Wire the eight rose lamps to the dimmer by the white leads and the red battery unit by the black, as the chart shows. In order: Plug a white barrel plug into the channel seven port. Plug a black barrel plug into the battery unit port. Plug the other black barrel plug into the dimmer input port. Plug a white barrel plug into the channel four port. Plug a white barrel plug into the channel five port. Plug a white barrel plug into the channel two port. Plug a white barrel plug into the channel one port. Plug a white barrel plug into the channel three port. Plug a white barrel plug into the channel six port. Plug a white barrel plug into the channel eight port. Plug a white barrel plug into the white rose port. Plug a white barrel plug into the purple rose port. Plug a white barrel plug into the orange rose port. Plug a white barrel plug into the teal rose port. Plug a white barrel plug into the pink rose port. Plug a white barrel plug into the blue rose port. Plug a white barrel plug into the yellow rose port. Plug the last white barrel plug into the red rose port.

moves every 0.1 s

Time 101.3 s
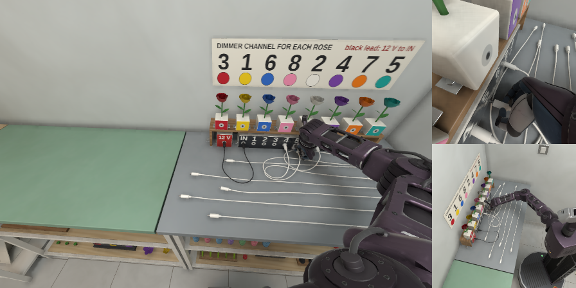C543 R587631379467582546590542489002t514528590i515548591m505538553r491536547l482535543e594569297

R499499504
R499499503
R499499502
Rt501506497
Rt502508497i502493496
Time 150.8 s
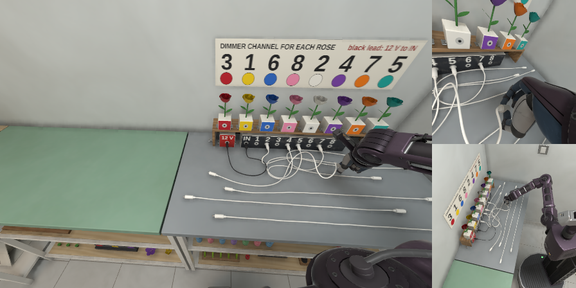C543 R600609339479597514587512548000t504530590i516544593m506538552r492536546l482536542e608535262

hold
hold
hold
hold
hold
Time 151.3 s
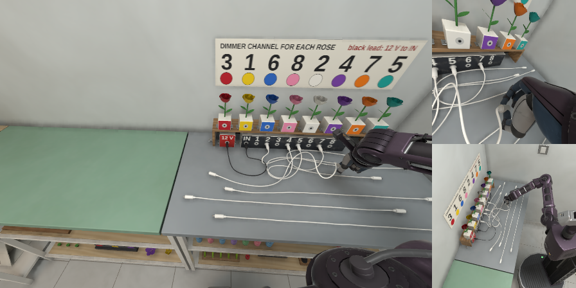C543 R600609339479597514587512548000t504530590i516544593m506538552r492536546l482536542e608535262

R503506500499493497500
R507513501498486493500
R509516501497482491500
R509516501497481491500t509515494i502486490
R510516501497481491500t510517492i503484488
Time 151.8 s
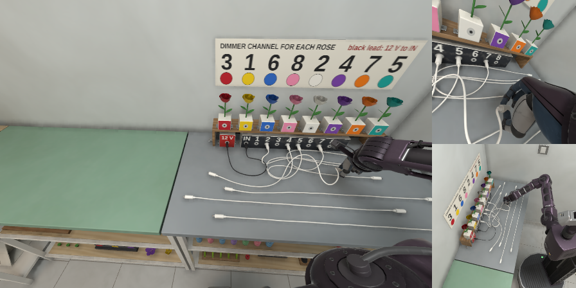C543 R604615339487599507575506566000t504530590i516544593m506538552r492536546l482536542e607535264

R510516501497482491500t510519490i503483486
R509516500497482491500t511521488i504481484
R509517500498482491500t512523486i505480481
R509519500498484493500t514523485i505480481
R509521500498487494500t517524485
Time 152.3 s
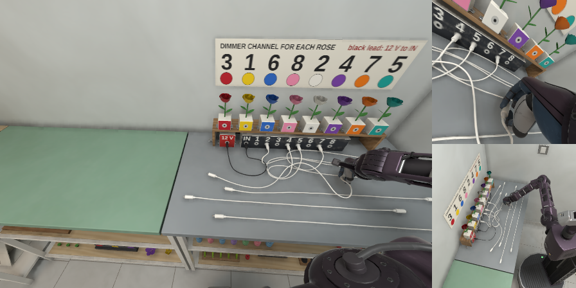C543 R610624339500600500552500586000t500532588i517536587m506538552r492536546l482536542e607537267

R508523500499492496500i504487488
R507523500t517522485i501495499
R506520500t515518489i499499505
R504515500t513512494i499502506r500500501l500499501
R501508500t512508497i499504505
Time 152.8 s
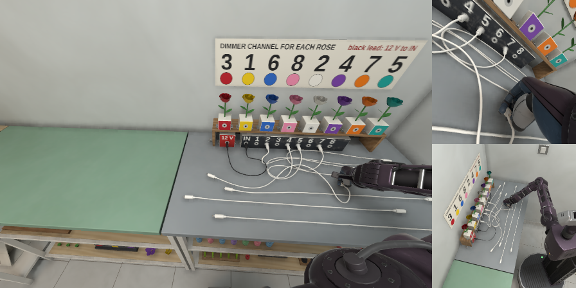C543 R614634339504600499545499589000t504544585i520525580m506538552r492536546l482536542e607543271

R500503499t512504499i498506505
Rt512506498m500499501
Rr500500501
Rt512505498m500499502l501500501
Rt512502500i498508507m500500502r500499502l501499502
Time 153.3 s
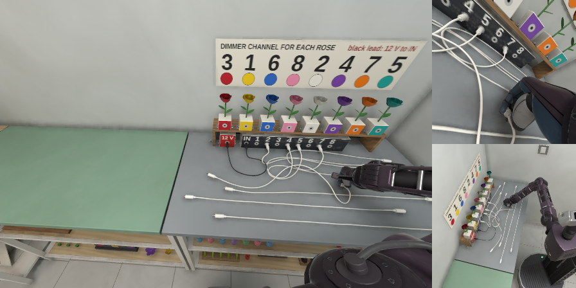C543 R614634340504600500545499589000t503543586i520526580m506537554r492536548l482535543e608543272

Rt512499502i498510509m500500503r500499502l501499502
Rm500500503r500499503l500499503
Rm500499503
hold
hold
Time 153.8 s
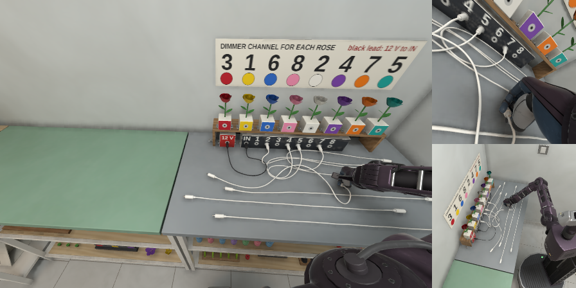C543 R615634340504600500545499589000t503541587i520526580m506536558r492535551l482533547e608543271

R499504501499500500500t510500501i497511509m500500502r500500501l500500501
R499506501t511493503i496518511m500500503r500499502
Rt508487503i495526512m500500504r500499503l500500501
Rt508484503i495525512r500499503l500500501
Rt513482504i495528514l500500501
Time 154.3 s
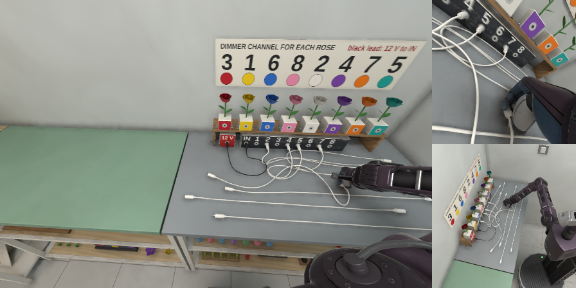C543 R615635340504600499545499589000t500533588i519532579m506536562r492534554l482533548e608544272

R499501500499500499500t517485502i495527512l501499502
R497494499498499496500t513494500i496522507
R496485500498496492500t504500500i499507502
R496485499497494488500t499504500i500498500
R496491499496493485500i501493499
